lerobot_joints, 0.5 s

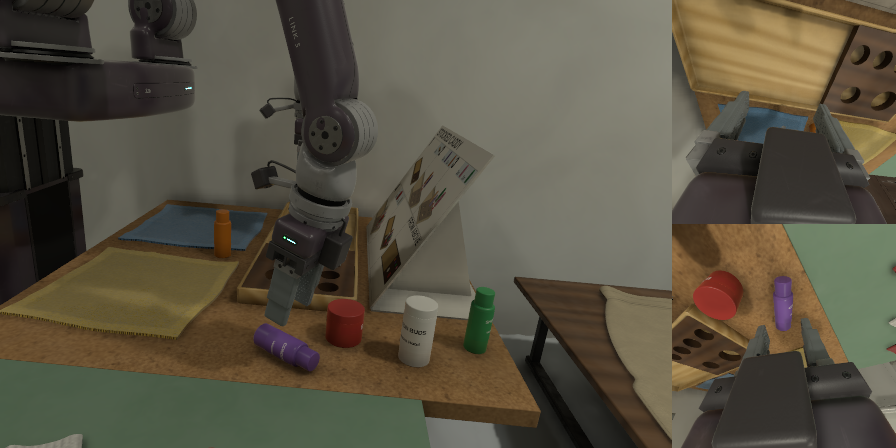R joints 19 57 19 84 4 33 0, 411 -303 863, -21 11 -97, -40 -92 -2, 47. L joints -9 32 30 108 0 9 9, 378 138 926, 0 0 -100, 0 -100 0, 94. Torso joints 812. Base. Camera 471 -805 1134, -2 95 -31, 100 5 8
{"right_j1.pos": 19.4, "right_j2.pos": 57.2, "right_j3.pos": 19.2, "right_j4.pos": 84.1, "right_j5.pos": 4.0, "right_j6.pos": 32.9, "right_j7.pos": 0.5, "right_grip.pos": 50, "left_j1.pos": -8.9, "left_j2.pos": 32.5, "left_j3.pos": 30.2, "left_j4.pos": 108.0, "left_j5.pos": -0.1, "left_j6.pos": 9.3, "left_j7.pos": 9.0, "left_grip.pos": 100, "t1.pos": 811.9, "forward.pos": 0.0, "left.pos": 0.0, "turn_left.pos": 0.0}

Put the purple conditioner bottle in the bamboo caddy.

{"right_j1.pos": 22.0, "right_j2.pos": 70.8, "right_j3.pos": 11.8, "right_j4.pos": 67.4, "right_j5.pos": 5.4, "right_j6.pos": 48.8, "right_j7.pos": 7.1, "right_grip.pos": 50, "left_j1.pos": -8.8, "left_j2.pos": 32.4, "left_j3.pos": 30.2, "left_j4.pos": 108.1, "left_j5.pos": -0.1, "left_j6.pos": 9.3, "left_j7.pos": 9.0, "left_grip.pos": 100, "t1.pos": 812.0, "forward.pos": -0.2, "left.pos": 0.0, "turn_left.pos": 0.0}
